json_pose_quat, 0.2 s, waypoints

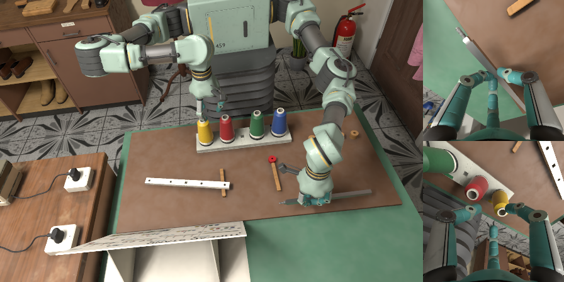R 351 -112 183, -1 0 -100, 7 -100 0, 49, tips 0 -33 146, 28 16 147, -28 16 147. L 662 157 70, 0 0 -100, -100 1 0, 5, tips 0 16 145, 2 -6 145, -8 -6 143. Base. Camera 1073 -63 878, -64 -5 -76, 6 99 -12
{"right": {"position": [0.351, -0.112, 0.183], "rotation": [0.000, 0.999, 0.037, -0.003], "gripper": 0.049, "thumb": [0.000, -0.033, 0.146], "index": [0.028, 0.016, 0.147], "middle": [-0.028, 0.016, 0.147]}, "left": {"position": [0.662, 0.157, 0.070], "rotation": [0.002, -0.702, 0.712, 0.000], "gripper": 0.005, "thumb": [0.000, 0.016, 0.145], "index": [0.002, -0.006, 0.145], "middle": [-0.008, -0.006, 0.143]}, "base": [0.000, 0.000, 0.000]}

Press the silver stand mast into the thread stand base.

{"left": {"position": [0.659, 0.154, 0.134], "rotation": [-0.045, -0.701, 0.710, -0.040], "gripper": 0.023, "thumb": [0.000, -0.010, 0.129], "index": [-0.025, 0.015, 0.117], "middle": [0.017, 0.010, 0.122]}}
